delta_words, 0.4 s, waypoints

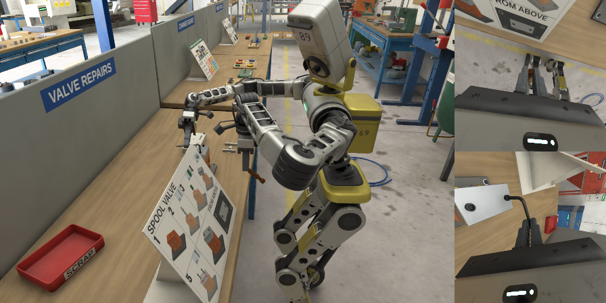R -165 579 1112, -7 57 -82, 2 -82 -57, 4. L 55 525 860, 0 100 1, 10 -1 100, 11. Base. Camera 742, 0 48 88, 100 1 0

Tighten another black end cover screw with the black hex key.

R right 3 down 2 away 19 tipaway 1 cw 18 close 4 L up 1 tipaway 0 close 11 B500500500
